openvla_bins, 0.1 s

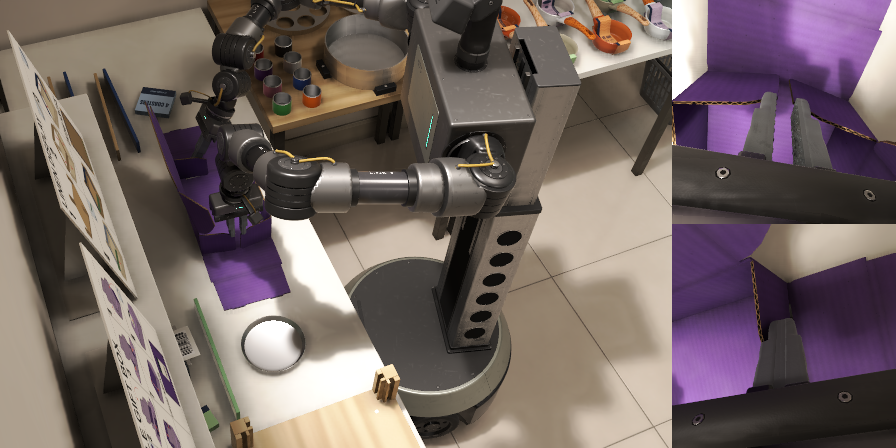R -342 -166 2142, -46 79 41, -35 -59 73, 0. L -226 12 1994, -6 62 78, -93 24 -27, 15. Base. Camera 1675, 6 -61 -79

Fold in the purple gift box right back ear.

128 127 129 128 128 128 1 128 128 128 128 128 128 42 128 128 128
